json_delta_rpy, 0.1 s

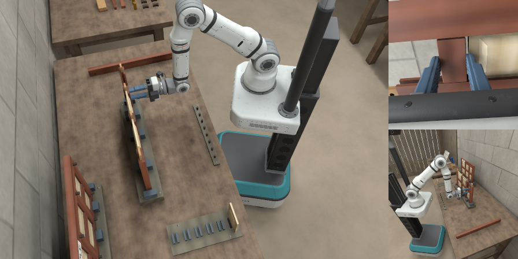R 606 199 203, 91 41 0, 0 0 -100, 35. Base. Camera 177 1111 1334, 9 -56 -82, -99 -16 0

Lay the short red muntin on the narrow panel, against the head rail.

{"arm": {"position": {"x": 0.0, "y": 0.0, "z": -2.5}, "grip": 0.23}}
